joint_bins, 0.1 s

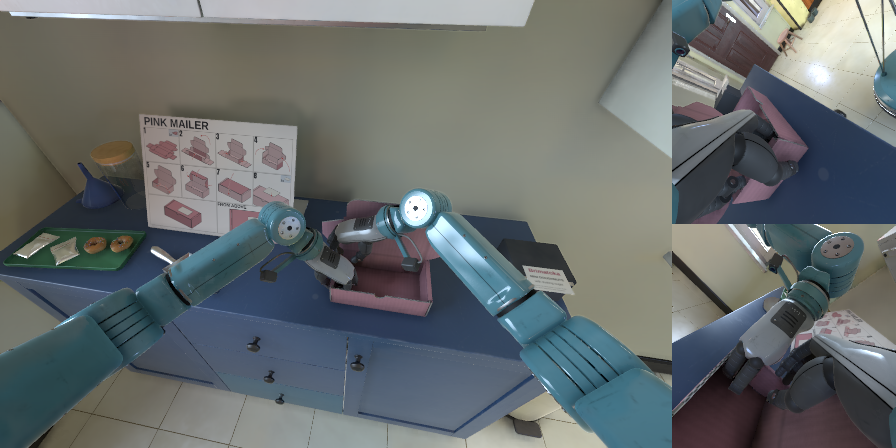R joints 58 4 -48 65 67 -63 -52, 552 60 873, 13 15 -98, 7 98 16, 21, tips 15 29 125, 21 67 126, 4 64 126. L joints 48 23 -48 86 64 -72 -59, 505 81 818, 20 6 -98, 7 99 8, 5, tips 16 -37 123, 21 -58 124, 4 -57 123. Torso joints 302. Base. Head 10 44. Camera 150 14 1361, 71 13 -69, 18 -98 0

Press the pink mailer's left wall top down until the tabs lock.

128 128 128 129 128 127 128 58 128 128 128 128 128 128 128 129 128 128 128 128 128 128 128 128 0 128 128 128 128 128 128 128 128 128 128 128 128 128 128 128
